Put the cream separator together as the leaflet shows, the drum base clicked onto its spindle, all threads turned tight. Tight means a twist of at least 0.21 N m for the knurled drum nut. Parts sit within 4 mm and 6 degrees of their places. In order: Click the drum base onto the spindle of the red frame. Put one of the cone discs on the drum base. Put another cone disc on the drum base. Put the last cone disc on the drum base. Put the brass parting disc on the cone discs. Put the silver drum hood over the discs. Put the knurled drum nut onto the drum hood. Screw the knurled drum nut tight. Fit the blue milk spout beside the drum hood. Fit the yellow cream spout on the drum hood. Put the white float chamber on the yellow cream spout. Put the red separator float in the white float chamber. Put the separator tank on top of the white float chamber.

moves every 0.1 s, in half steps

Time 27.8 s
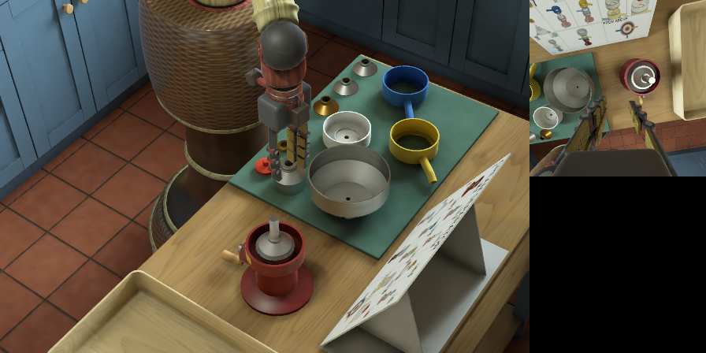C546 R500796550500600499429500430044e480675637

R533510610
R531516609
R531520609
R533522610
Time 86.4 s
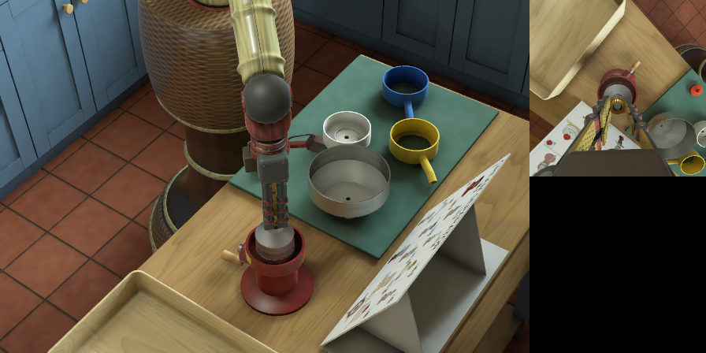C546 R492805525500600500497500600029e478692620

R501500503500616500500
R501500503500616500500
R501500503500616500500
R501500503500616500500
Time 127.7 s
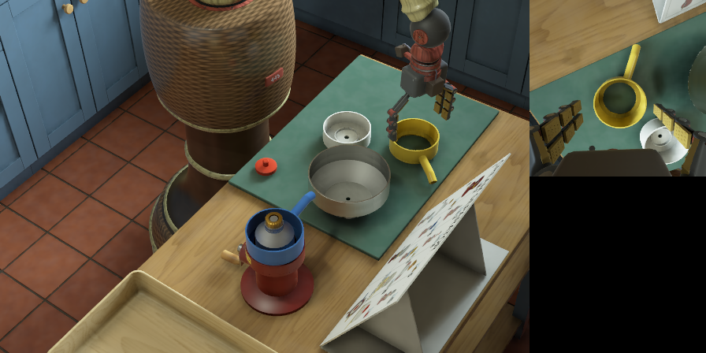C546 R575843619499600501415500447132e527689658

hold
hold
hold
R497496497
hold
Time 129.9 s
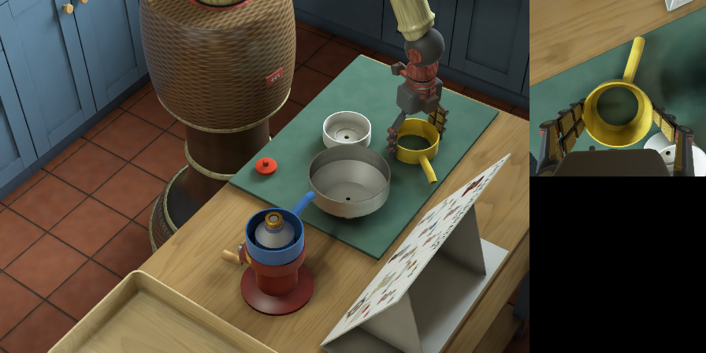C546 R574855618500600499415500447111e530697655

R493458495500506500500
R485432484500510500500
R473416473502514501500
R462408459500516500500
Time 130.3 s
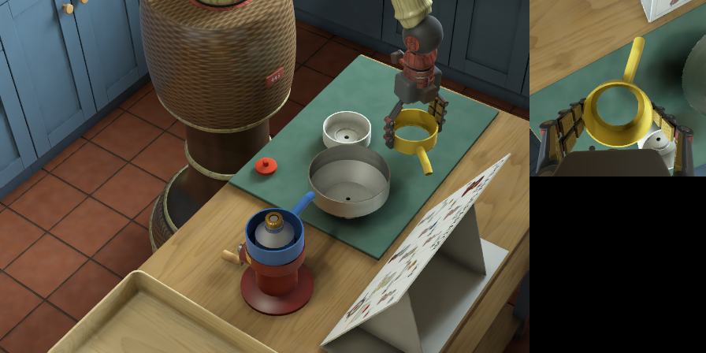C546 R572843615500600500412500453111e524689656

R453412447500518500500
R446420438502518501500
R441426434501518503500
R438432431499516502500
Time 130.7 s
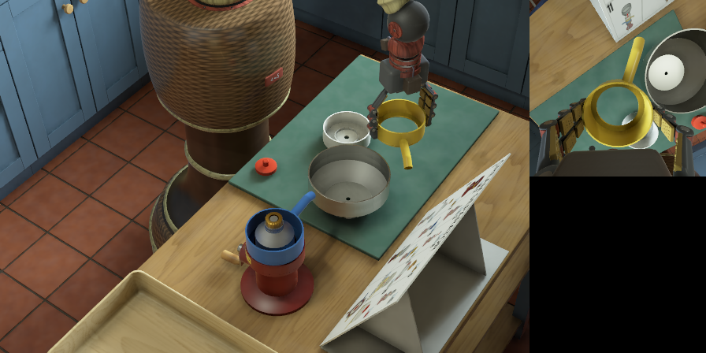C546 R561826603501600500406501465111e513679655

R437436428499516502500
R433442427499518502500
R434444423499518502500
R432448422500518500500
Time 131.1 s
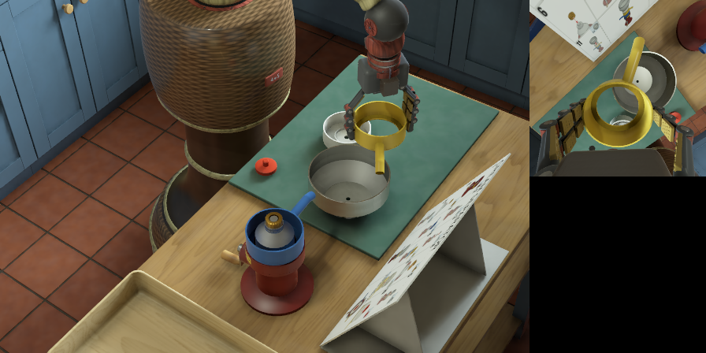C546 R547814588500600500403500477111e503675652

R430452422500518500500
R430454422497516501500
R430458424499516502500
R430460422499518502500
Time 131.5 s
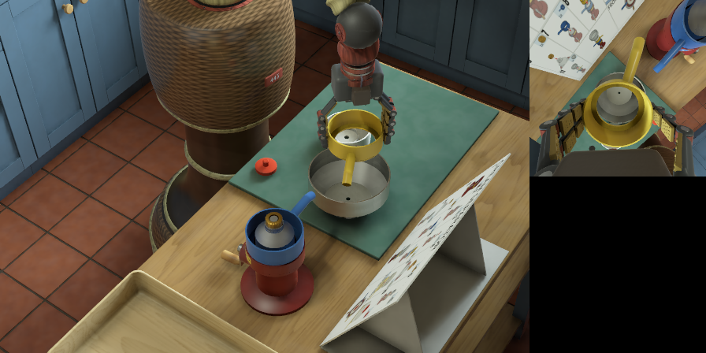C546 R533805571501600501401501489111e495673647

R429466421499518502500
R429468419497518501500
R429470421497516501500
R427474420497516501500
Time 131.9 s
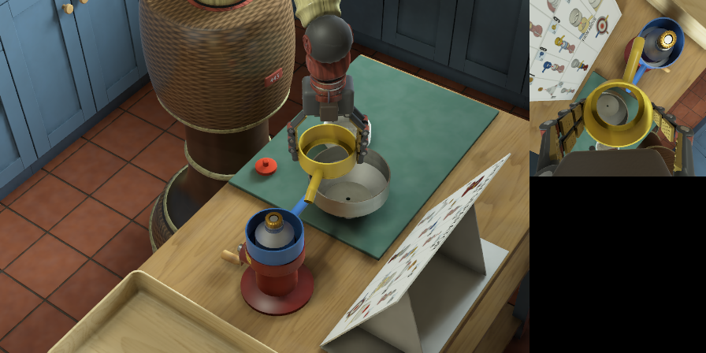C546 R517799553501600501400501503111e488676639

R427478420499518502500
R427486419499518502500
R429492419497516501500
R434506425497516501500
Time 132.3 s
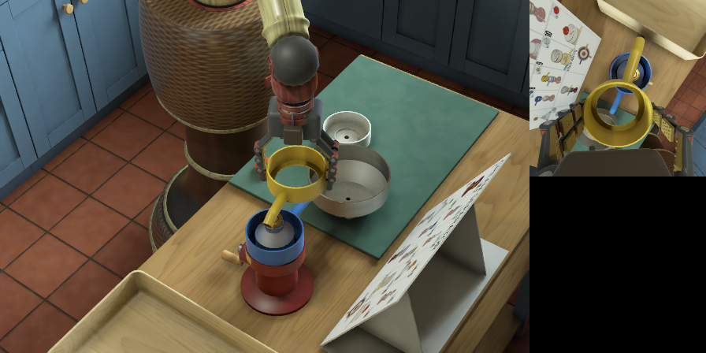C546 R502796536500600501401500515111e481683629

R440516436497516501500
R459522455497512501500
R477522475498506499500
R492510493
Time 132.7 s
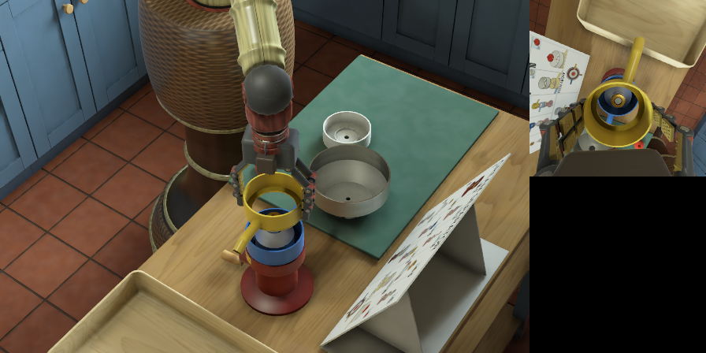C546 R492801525500600501403500524111e478691621

hold
hold
hold
R499498502
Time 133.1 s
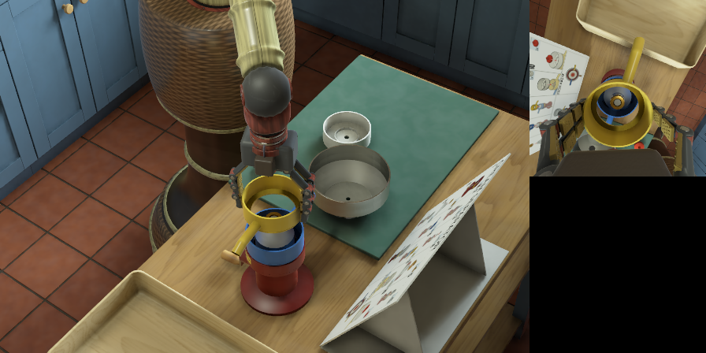C546 R492801525500600500403500524111e477691621

hold
hold
R502496505
hold
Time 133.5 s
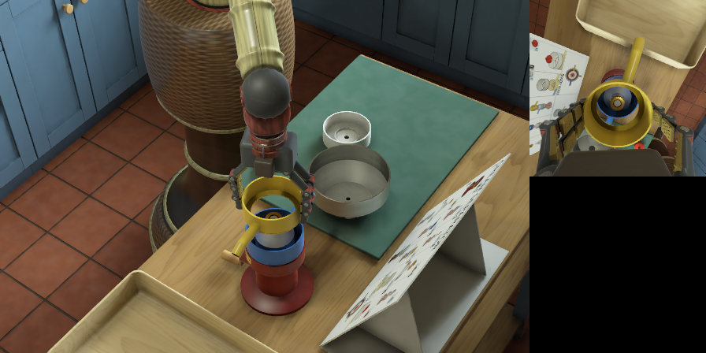C546 R492802524500600501403500524111e477691621

hold
hold
R499508504499502502500
R499520504
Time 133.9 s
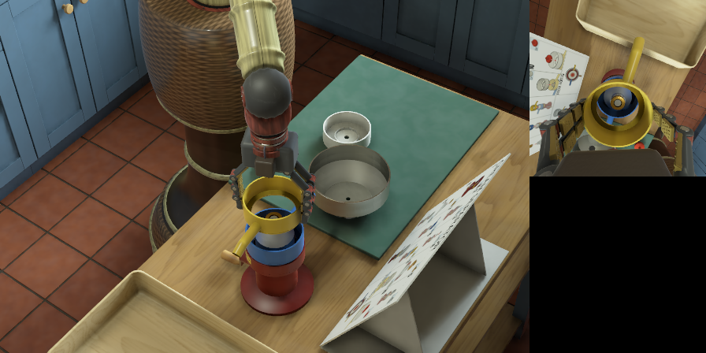C546 R492803525500600500403500524111e478692620

R499534504
R499540502498500499500
R499536504
R501526504
